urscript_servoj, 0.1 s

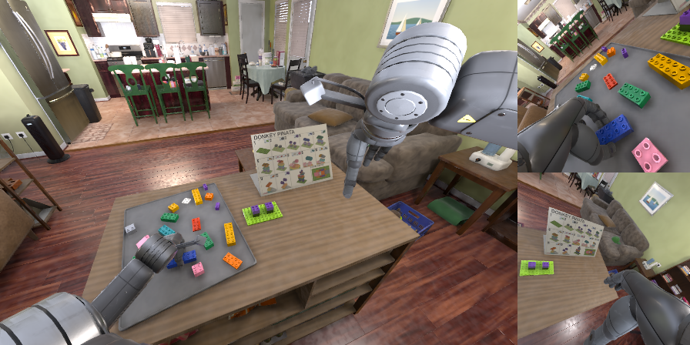R joints 114 18 -83 102 -101 96 -98, 436 7 427, 0 0 -100, 100 0 0, 96, tips 15 -12 123, 21 106 124, 4 106 125, -13 107 122, -28 104 102. L joints -26 31 16 125 7 -79 51, 290 443 29, 0 0 -100, -70 -72 0, 32, tips 15 -22 125, 24 -69 125, 7 -69 125, -10 -41 66, -22 -39 60. Torso joints 373. Base. Camera 70 40 661, 73 35 -59, 43 -90 0
servoj([1.9955, 0.3144, -1.4446, 1.7755, -1.7670, 1.6686, -1.7029]) # right
rq_move(0) # right
set_thumb([0.015, -0.012, 0.123]) # right
set_index([0.021, 0.106, 0.124]) # right
set_middle([0.004, 0.106, 0.125]) # right
set_ring([-0.013, 0.107, 0.122]) # right
set_little([-0.028, 0.104, 0.102]) # right
servoj([-0.4486, 0.5390, 0.2864, 2.1887, 0.1151, -1.3713, 0.8972]) # left
rq_move(169) # left
set_thumb([0.015, -0.022, 0.125]) # left
set_index([0.024, -0.069, 0.125]) # left
set_middle([0.007, -0.069, 0.125]) # left
set_ring([-0.010, -0.041, 0.066]) # left
set_little([-0.022, -0.039, 0.060]) # left
set_torso([0.373])
set_base([0.000, 0.000, 0.0000])

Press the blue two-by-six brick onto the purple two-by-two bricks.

servoj([-0.4475, 0.5394, 0.2867, 2.1895, 0.1156, -1.3734, 0.8971]) # left
rq_move(218) # left
set_thumb([0.015, -0.027, 0.125]) # left
set_index([0.024, -0.064, 0.125]) # left
set_middle([0.007, -0.064, 0.125]) # left
set_little([-0.021, -0.039, 0.059]) # left
set_base([0.000, 0.000, -0.0001])
